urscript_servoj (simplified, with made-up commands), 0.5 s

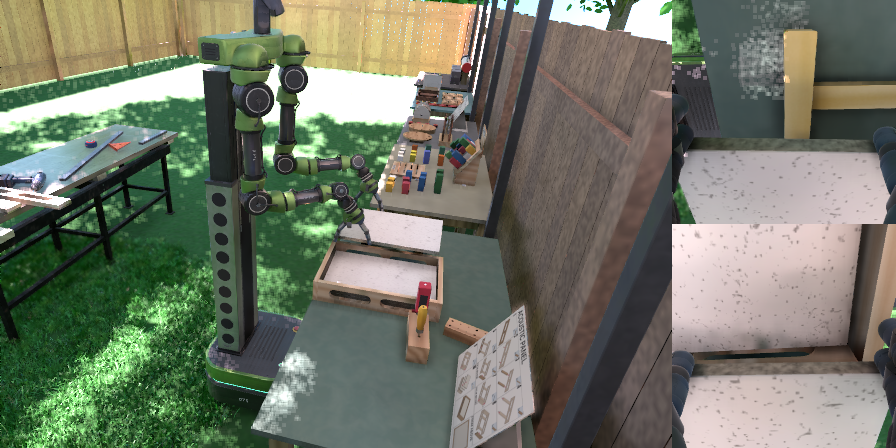R joints -37 -6 101 -23 -59 -138, 428 3 929, 2 6 -100, -100 -4 -2, 126, tips 0 -75 145, 12 73 147, -12 73 147. L joints 24 -11 106 25 -61 145, 441 325 934, 2 -7 -100, 99 -11 2, 126, tips 0 75 145, 12 -74 146, -12 -73 147. Torso joints 797. Base. Camera 674 -1660 1867, -17 87 -46, 97 22 6
right: servoj([-0.6495, -0.1114, 1.7606, -0.4067, -1.0369, -2.4066])
right: rq_move(0)
right: set_thumb([0.000, -0.075, 0.145])
right: set_index([0.012, 0.073, 0.147])
right: set_middle([-0.012, 0.073, 0.147])
left: servoj([0.4166, -0.1892, 1.8485, 0.4435, -1.0703, 2.5390])
left: rq_move(0)
left: set_thumb([0.000, 0.075, 0.145])
left: set_index([0.012, -0.074, 0.146])
left: set_middle([-0.012, -0.073, 0.147])
set_torso([0.797])
set_base([0.000, 0.000, 0.0000])

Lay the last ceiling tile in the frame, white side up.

right: servoj([-0.6650, -0.1062, 1.7635, -0.3976, -1.0110, -2.4163])
right: rq_move(1)
right: set_thumb([0.000, -0.076, 0.145])
right: set_middle([-0.012, 0.067, 0.148])
left: servoj([0.4200, -0.1985, 1.8499, 0.4906, -1.0707, 2.5014])
left: set_thumb([0.000, 0.080, 0.143])
left: set_index([0.012, -0.073, 0.146])
left: set_middle([-0.012, -0.071, 0.148])
set_base([-0.017, -0.145, -0.0018])
